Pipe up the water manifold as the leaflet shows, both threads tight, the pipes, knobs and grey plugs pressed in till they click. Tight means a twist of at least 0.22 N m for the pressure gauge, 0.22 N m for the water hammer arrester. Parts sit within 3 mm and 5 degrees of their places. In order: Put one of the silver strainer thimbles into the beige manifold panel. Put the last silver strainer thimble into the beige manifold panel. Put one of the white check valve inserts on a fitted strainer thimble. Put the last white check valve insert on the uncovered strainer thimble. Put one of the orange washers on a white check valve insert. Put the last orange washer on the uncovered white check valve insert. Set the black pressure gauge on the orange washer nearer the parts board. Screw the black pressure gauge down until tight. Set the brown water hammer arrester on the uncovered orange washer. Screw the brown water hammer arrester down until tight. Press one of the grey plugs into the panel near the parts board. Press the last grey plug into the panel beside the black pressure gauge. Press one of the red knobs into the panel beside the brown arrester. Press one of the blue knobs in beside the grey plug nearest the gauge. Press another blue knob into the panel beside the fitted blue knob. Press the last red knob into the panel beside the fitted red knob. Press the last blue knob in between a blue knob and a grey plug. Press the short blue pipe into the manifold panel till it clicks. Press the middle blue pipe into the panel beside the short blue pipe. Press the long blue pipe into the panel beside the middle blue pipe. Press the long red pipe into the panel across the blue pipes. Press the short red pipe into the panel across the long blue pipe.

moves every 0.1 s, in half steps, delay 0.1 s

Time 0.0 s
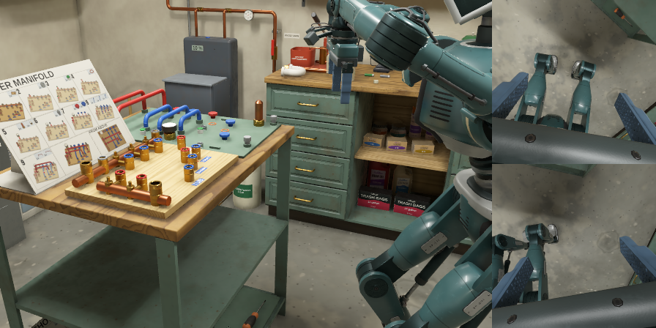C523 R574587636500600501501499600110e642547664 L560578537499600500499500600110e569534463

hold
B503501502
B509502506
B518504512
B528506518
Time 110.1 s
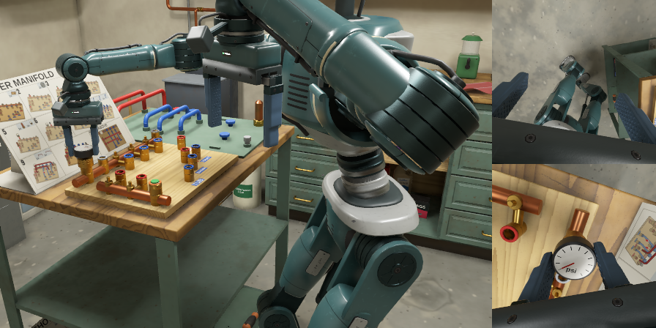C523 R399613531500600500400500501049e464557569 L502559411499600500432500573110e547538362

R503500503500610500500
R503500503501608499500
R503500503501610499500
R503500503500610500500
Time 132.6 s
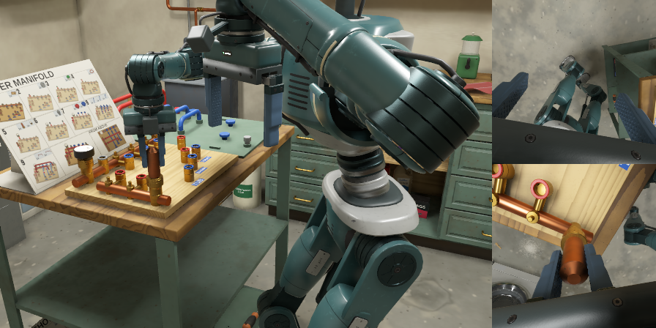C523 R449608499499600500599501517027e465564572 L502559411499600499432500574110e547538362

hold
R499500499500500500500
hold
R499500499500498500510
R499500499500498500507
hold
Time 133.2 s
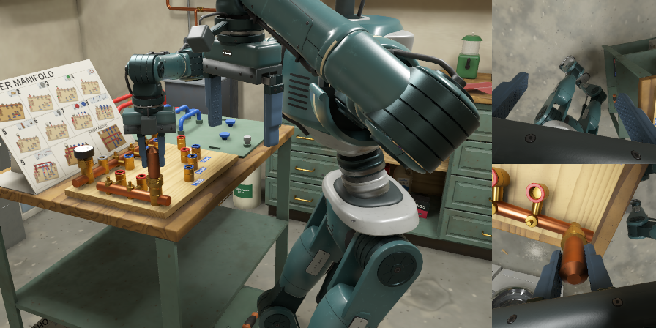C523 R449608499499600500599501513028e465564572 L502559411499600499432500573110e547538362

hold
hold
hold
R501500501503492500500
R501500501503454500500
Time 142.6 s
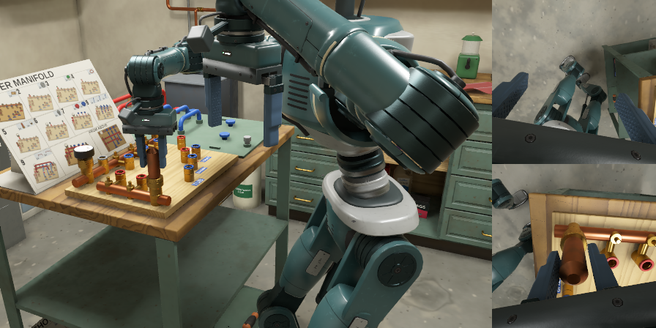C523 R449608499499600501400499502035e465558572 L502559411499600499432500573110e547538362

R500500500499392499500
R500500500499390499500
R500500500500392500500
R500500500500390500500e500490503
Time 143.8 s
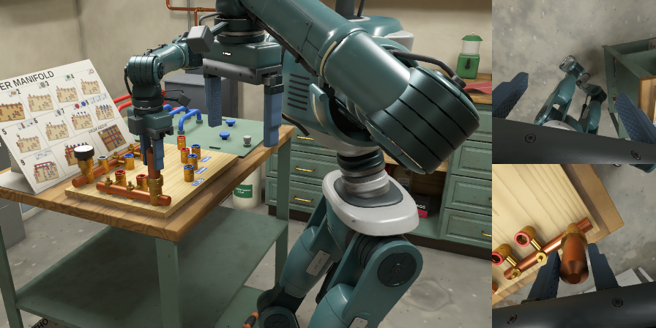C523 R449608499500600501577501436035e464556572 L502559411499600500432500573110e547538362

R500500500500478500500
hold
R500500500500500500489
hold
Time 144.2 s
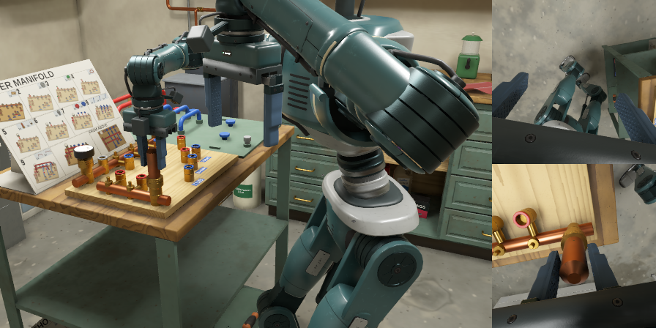C523 R449608499499600501591501459035e464556572 L502559411499600499432500573110e547538362

hold
hold
R500500500500508500500
R500500500500546500496
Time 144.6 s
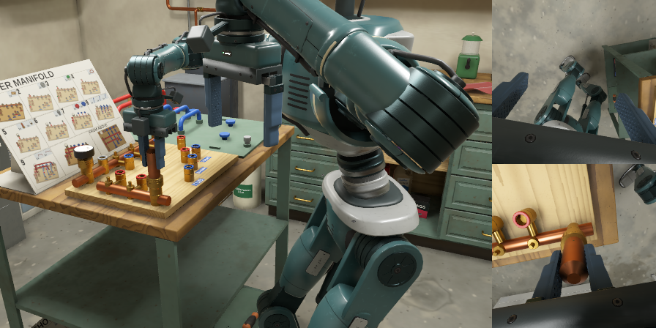C523 R449608499500600501591501460027e464556572 L502559411499600499432500573110e547538362

R500500500500588500500e500500500
R500500500500604500500
R500500500500608500500
R500500500501610501500e500502500
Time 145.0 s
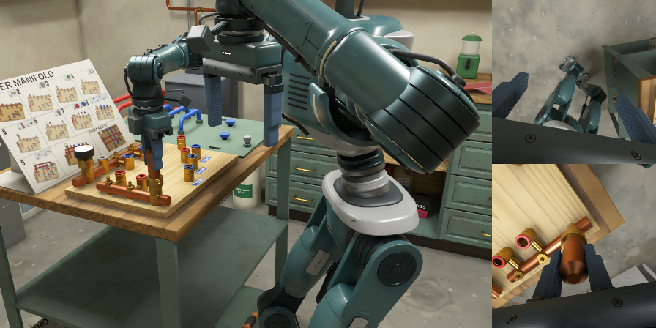C523 R449608499500600501558501418027e465556572 L502559411499600499432500573110e547538362

R500500500501608501500
R500500500501608501500
R500500500501608501500e500502500
R500500500501610501500
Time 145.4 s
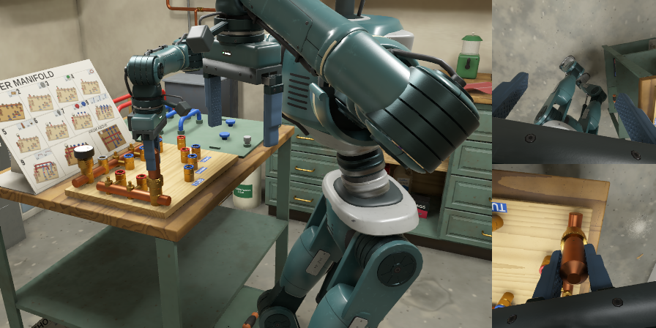C523 R449608499500600501480501402027e465558572 L502559411499600499432500573110e547538362

R500500500501612501500
R500500500501610501500e498498496
R500500500500608500500
R500500500500610500500
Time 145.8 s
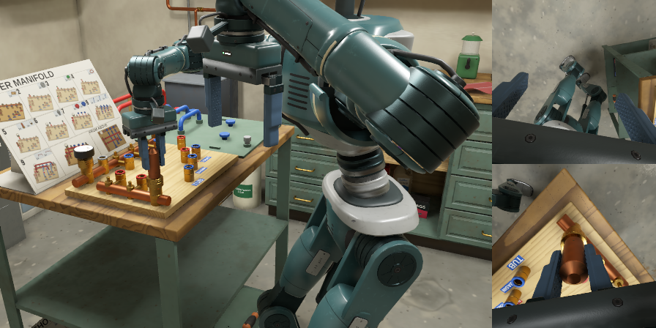C523 R449608499499600501414500448027e465558572 L502559411499600499432500573110e547538362

R500500500500610500500
R500500500500610500500
R500500500500610500500
R499500499500610500500e500502497
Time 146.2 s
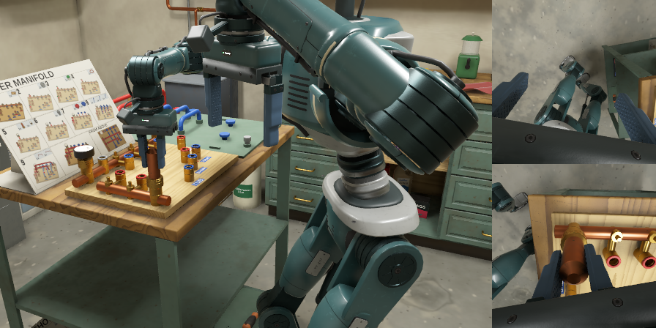C523 R449609499500600501404499527027e465559572 L502559411499600499432500573110e547538362

R499500499500608500500
R499500499500610500500
R499500499500608500500
R500500500500608500500e500500500
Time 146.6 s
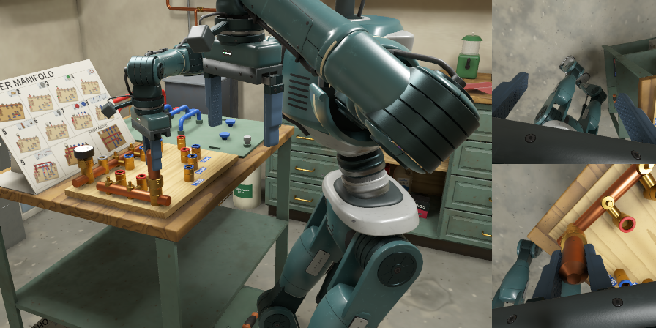C523 R449609499500600501455499589027e465561571 L502559411499600499432500573110e547538362

R500500500501608501500
R499500499501608501500
R499500499500610500500
R499500501500608500500
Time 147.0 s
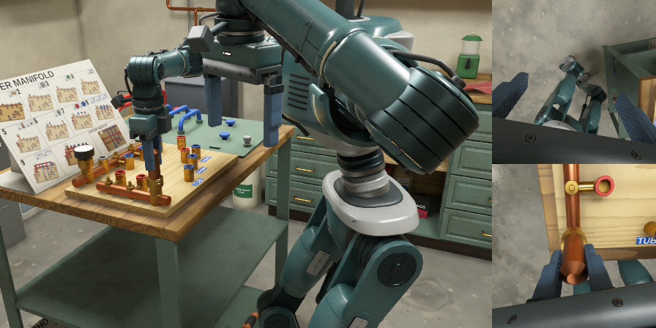C523 R449609499500600501534499594027e465562571 L502559411499600499432500573110e547538362

R499500501500608500500e500502497
R499500501500608500500
R500500500500602500500
R500500500500564500500
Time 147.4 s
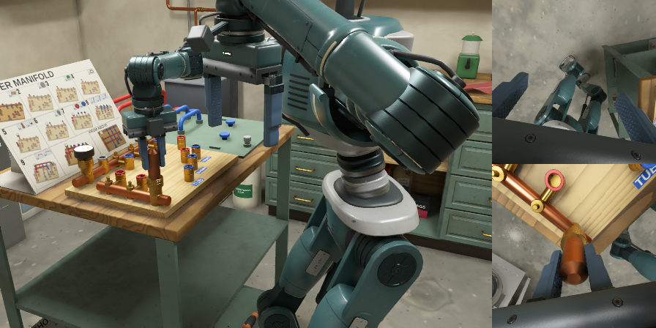C523 R449609499500600500592500540027e465563571 L502559411499600500432500573110e547538362

R500500500500522500500
hold
hold
R499500501500500500510
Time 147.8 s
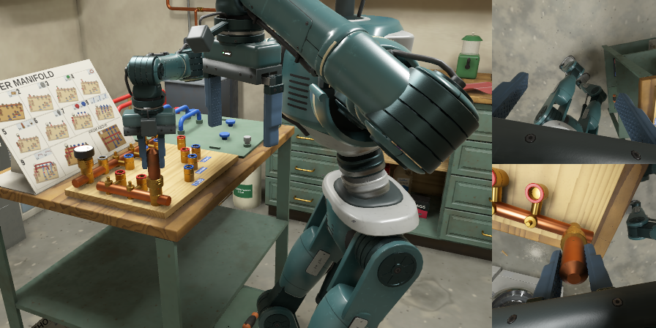C523 R449609499500600500599500512027e465564571 L502559411499600499432500573110e547538362

R499500501500500500508
hold
hold
R501500499500492500500
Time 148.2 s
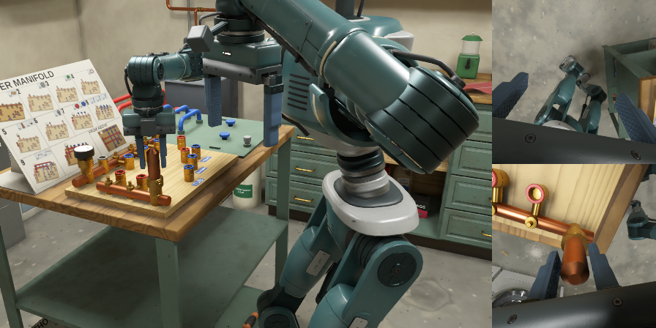C523 R449609500500600500599500512035e465564571 L502559411499600499432500573110e547538362

R501500499500454500500
R500500500500414500500
R500500500500396500500e499488501
R500500500500392500500
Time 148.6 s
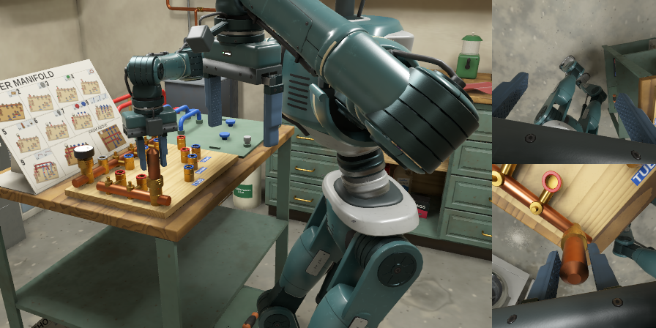C523 R449609499500600501585500553035e465564571 L502559411499600499432500573110e547538362

R500500500500390500500
R500500500500392500500
R500500500500392500500
R500500500501390499500e499488501
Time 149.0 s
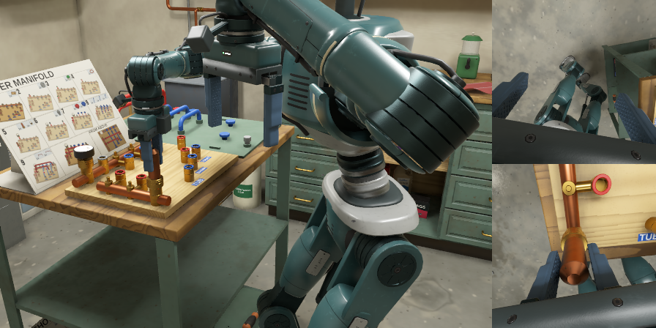C523 R449609499500600501519499598035e465562571 L502559411499600499432500573110e547538362

R500500500501392499500
R500500500500390500500
R500500500500392500500
R500500500500392500500
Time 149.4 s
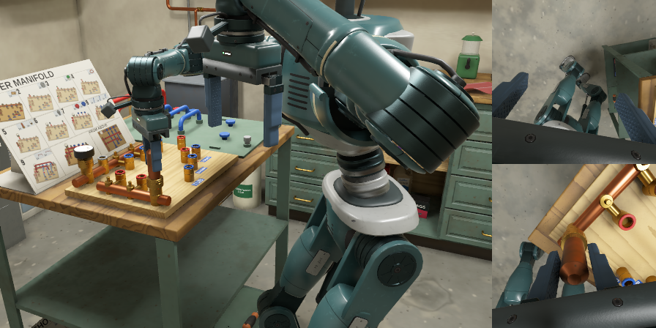C523 R449609499500600501441499581035e465560571 L502559411499600499432500573110e547538362

R500500500500392500500e499488501
R500500500500392500500
R500500500500392500500
R500500500500390500500
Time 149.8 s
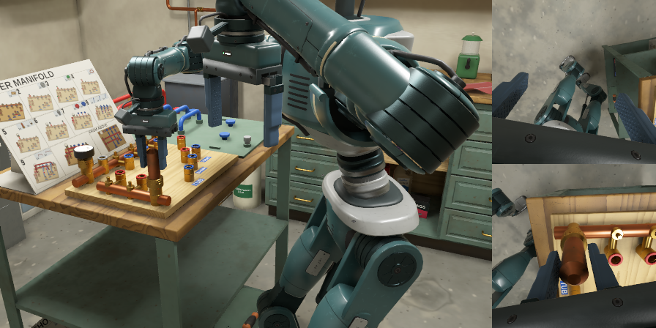C523 R449609499499600501401499513035e465559572 L502559411499600500432500573110e547538362

R500500500500390500500
R500500500501390499500
R500500500501392499500e499488499
R500500500500392500500
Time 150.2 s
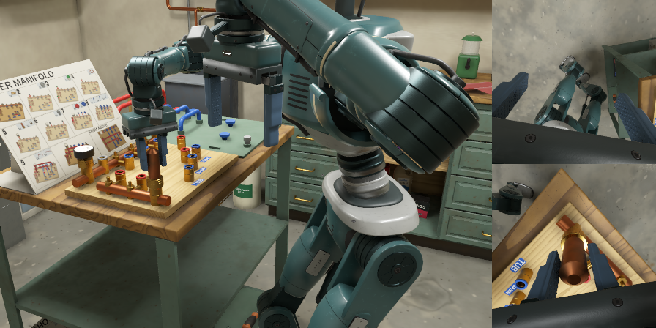C523 R449609499500600502423501436035e465559571 L502559411499600499432500573110e547538362

R500498500499392499500
R500500500499390499500
R500500500500390500500
R500500500500392500500e500492503
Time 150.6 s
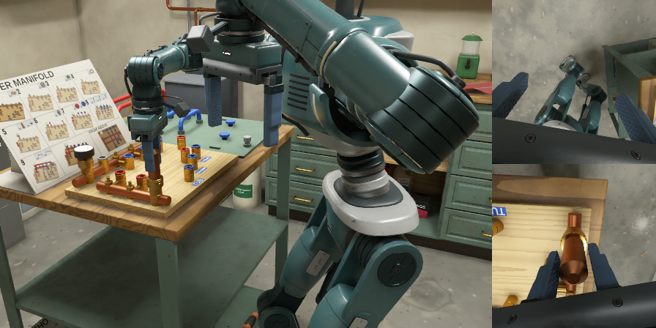C523 R449609499500600501494501400035e464557572 L502559411499600499432500573110e547538362

R500500500500390500500
R499500501500392500500
R500500500500392500500
R500500500500400500500
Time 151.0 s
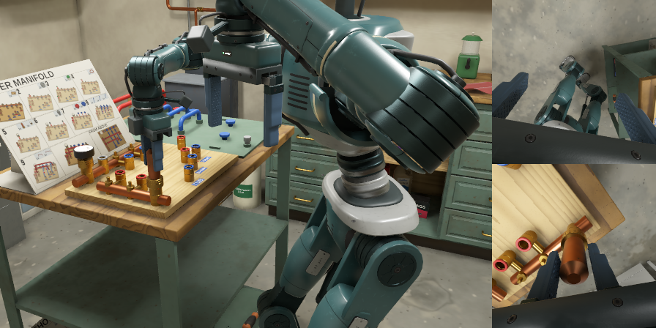C523 R449609499499600501570501428035e464556572 L502559411499600499432500573110e547538362

R500500500500438500500
R500500500500476500500
hold
R500500500500500500488
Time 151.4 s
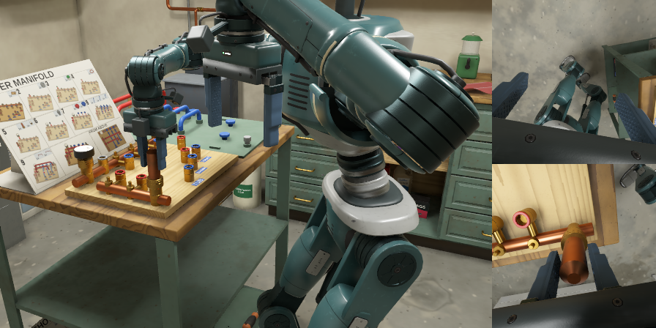C523 R449609499499600501592501460035e464556572 L502559411499600499432500573110e547538362

hold
hold
hold
R500500500500508500500
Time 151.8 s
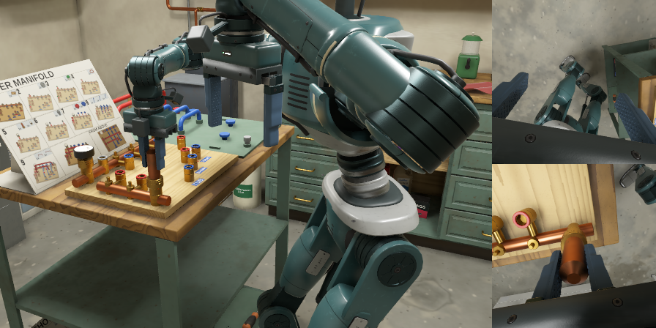C523 R449609499499600501592501460028e464556572 L502559411499600499432500573110e547538362

R500500500500546500500e500494503
R500500500500588500500
R500500500500606500500
R500500500500608500500
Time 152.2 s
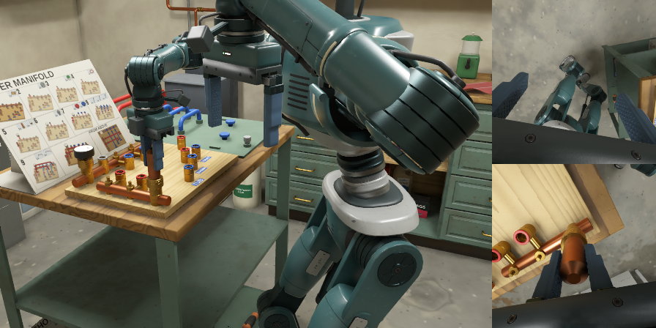C523 R449609499499600501565501424028e464556572 L502559411499600500432500573110e547538362

R500500500500608500500
R500500500500610500500e500500500
R500500500500610500500
R500500500501608501500
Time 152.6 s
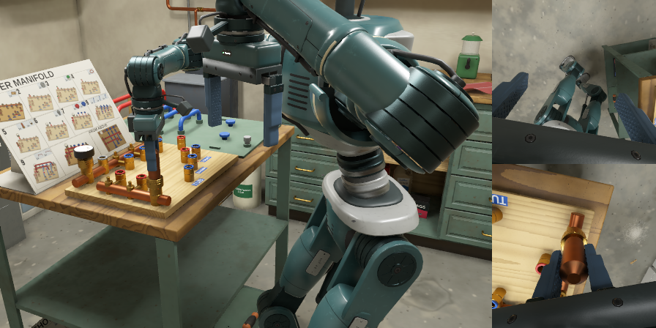C523 R449609499500600501489501401028e465557572 L502558411499600499432500573110e547538362

R500500500501608501500
R500500500501608501500e500502500
R500500500501608501500
R500500500501608501500
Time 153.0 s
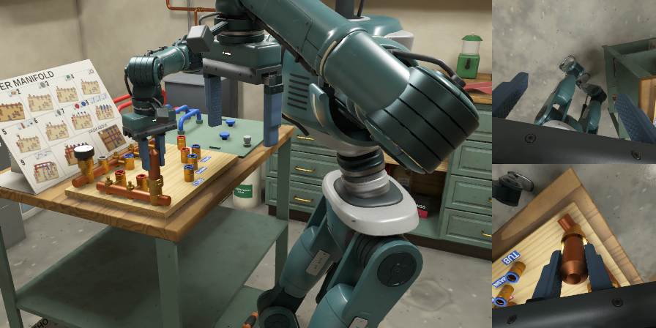C523 R449609499500600501420500440028e465558572 L502559411499600499432500573110e547538362

R500500500500608500500e500502500
R500500500500610500500
R500500500500610500500
R500500500500608500500
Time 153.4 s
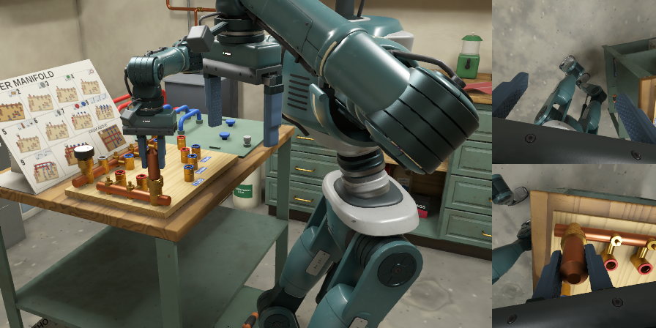C523 R449609499500600501401500517028e465559572 L502559411499600500432500573110e547538362

R499500499500610500500e500500500
R499500499500610500500
R499500499501608501500
R500500500501608501500
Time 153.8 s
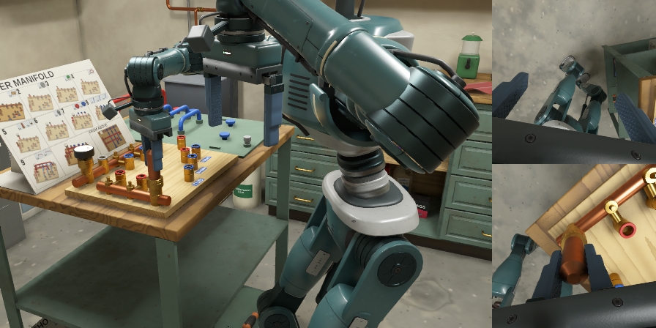C523 R449609499500600501446499584028e465560572 L502559411499600499432500573110e547538362

R500500500500608500500
R499500499500610500500
R499500499501610501500e500502500
R499500499501610501500
